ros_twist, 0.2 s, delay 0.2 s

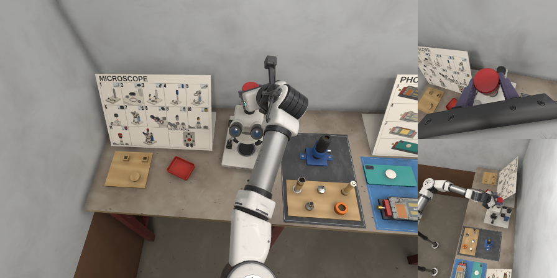R 897 181 327, 77 13 -63, 17 -99 0, 48. Base. Camera 391 339 924, 53 -1 -85, -16 -98 -8

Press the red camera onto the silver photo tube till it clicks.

twist: {linear: {x: 0.000, y: 0.000, z: 0.000}, angular: {x: 0.00, y: 0.00, z: 0.00}}
gripper: {position: 0.063}
cmd_vel: {linear: {x: 0.000, y: 0.000}, angular: {z: 0.00}}
